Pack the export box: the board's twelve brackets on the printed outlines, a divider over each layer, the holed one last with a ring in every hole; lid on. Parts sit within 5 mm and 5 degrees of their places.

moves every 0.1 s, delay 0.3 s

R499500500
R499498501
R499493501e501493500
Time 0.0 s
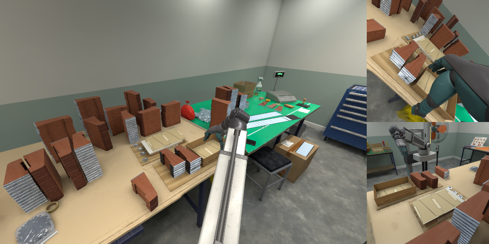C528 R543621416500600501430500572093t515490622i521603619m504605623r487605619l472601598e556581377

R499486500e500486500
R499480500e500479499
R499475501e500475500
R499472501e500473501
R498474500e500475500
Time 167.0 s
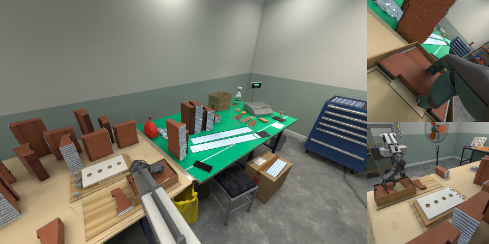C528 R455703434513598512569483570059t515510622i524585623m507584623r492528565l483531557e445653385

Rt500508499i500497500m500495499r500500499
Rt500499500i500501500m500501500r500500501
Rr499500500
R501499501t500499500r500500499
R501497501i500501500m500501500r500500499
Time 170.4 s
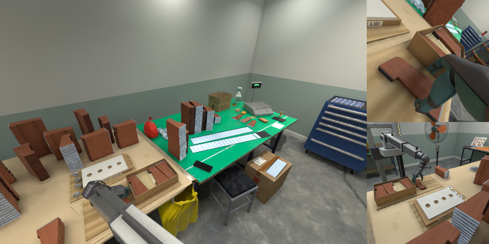C528 R403716395500600502571498570076t515502622i524593622m507593623r492532578l482532570e405662357

R502516501t500504500i500489501m500495500
R502513501t500504501i500491501
R501506500t500504500i500499500m500495500
R500502500t500501500m500495500
Rt500498500m500495500
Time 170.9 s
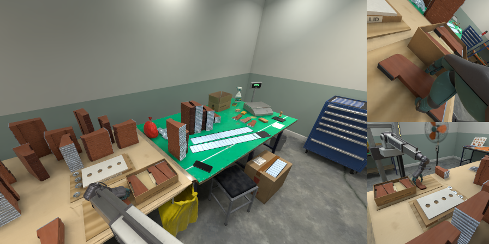C528 R403721396500600502571498570066t515505622i524584623m507589623r492532578l482532570e405666358

Rm500495500
Rt500501500i500498500m500499500
R500500501t500515499i500492500m499494499r500499498l501500499
Rt501527497i499486500m499489498r500499496l502499496
Rt502533494i499483499m499483496
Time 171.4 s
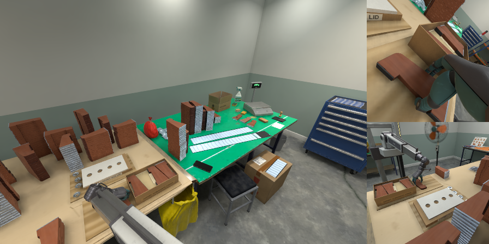C528 R403721395500600502571498570065t515504622i524585623m507583623r492532578l482532570e405666357

Rr500499496l502499496
Rt502533493i498481498m500481496r500499496l501499496
Rr500499496l501499496
R500498501r500499496l501500496
R500495501r500499496l501500497
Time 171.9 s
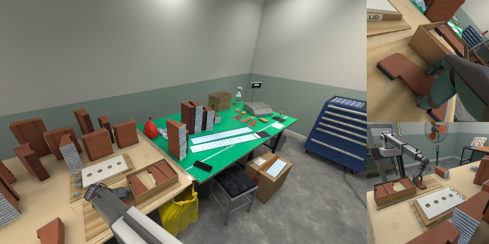C528 R403721395500600502571499570059t515509622i524582623m506583623r492530573l483531564e405666357

R500484501r500499496l501500497
R500472501r500499496l500500498
R500457500r500499496
R501449501500499500500
R504457504500491500500r500500497l500501499
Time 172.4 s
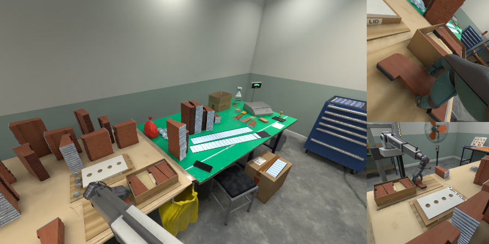C529 R403716395500600502571499570059t515508623i523582623m506582623r492529568l484530559e405663357

R507471507500483499500
R509485509501477499500
R510496511501473499500
R511500511501471499500
R511501511501470500500
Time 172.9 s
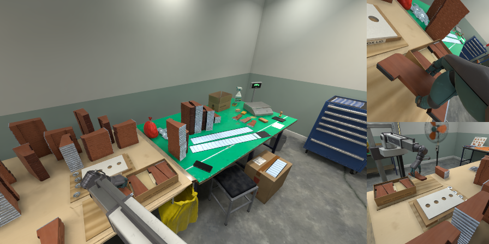C528 R405695397501600502558498582059t515508623i523582623m506582623r492528565l483531557e410645356

R512501511502471500500
R512500511502471500500
R511501511501471500500
R511501511501471501500
R511501511502470501500
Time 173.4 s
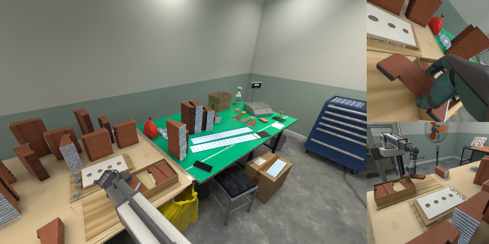C528 R411690402500600505499495600059t515508623i523582623m506582623r492528565l483531557e433639355

R512501511502470501500
R512501511501471501500
R511500511501471501500
R511500512501471502500
R512501512501471502500
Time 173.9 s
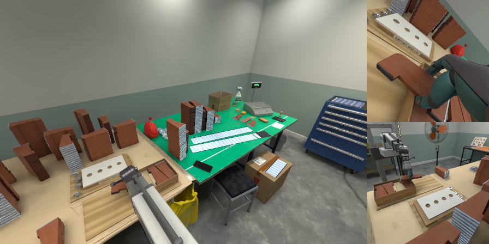C528 R417690408497600507446492584059t515508623i523582623m506582623r492528565l483531557e451640363

R511501512501471502500
R511501512500471501500
R511501512500471501500
R511500511500470502500
R511500511500470502500
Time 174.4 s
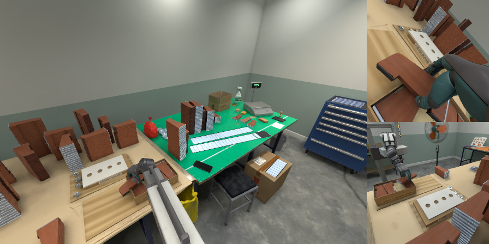C528 R422690413491599507413489547059t515508623i523582623m506582623r492528565l483531557e463641376

R511501512499471502500
R511501512499471501500
R511501512499471501500
R510501512499471502500
R510501512499471502500
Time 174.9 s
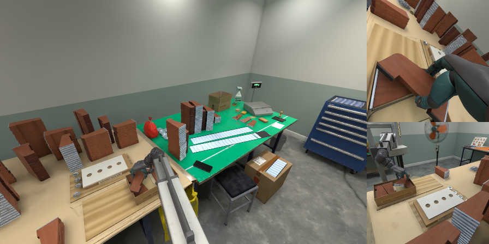C528 R428691419486599502401486494059t515508623i523582623m506582623r492528565l483531557e470642398

R510501511499471501500
R510501510498473500500
R508502509498478500500
R505502507499484500500
R502501503499492500500
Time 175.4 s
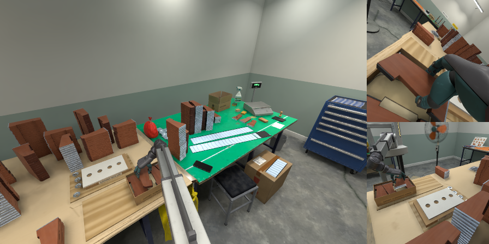C528 R434691425484599494419484443059t515508623i523582623m506582623r492528565l483531557e470644421

hold
hold
R500500500500500499500
hold
R499503499499501499500
R498508497
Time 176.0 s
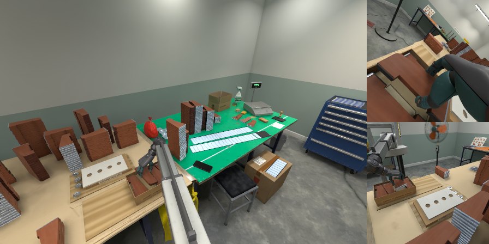C528 R436691427485598490432482429059t515508623i523582623m506582623r492528565l483531557e466645431

R499516498t501533491i499482498m499482496r499501498l501500500
R499522499
R499520500
R500515500
R500507500
